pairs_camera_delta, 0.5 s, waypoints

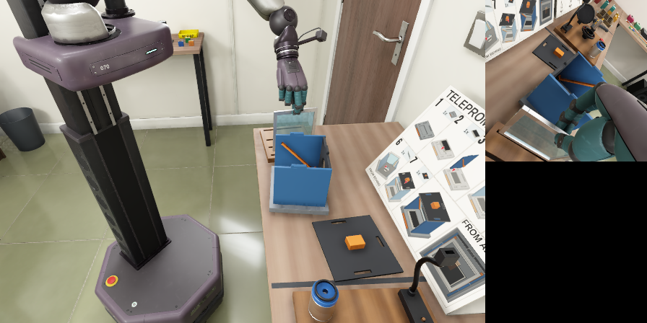R 150 -149 838, 4 78 62, 14 61 -78, 0, tips 15 39 124, 22 54 125, 9 54 125, -9 40 61, -20 38 54. Base. Camera 592, -4 -78 -63

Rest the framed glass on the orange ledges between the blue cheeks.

position x=-8 y=-78 z=-92 rotation rx=-6.1 ry=-18.1 rz=-19.1 thumb thumb_x=+4 thumb_y=+30 thumb_z=-14 index index_x=-2 index_y=-15 index_z=-7 middle middle_x=-4 middle_y=-14 middle_z=-8 ring ring_x=+0 ring_y=+0 ring_z=+0 little little_x=+0 little_y=+0 little_z=+0
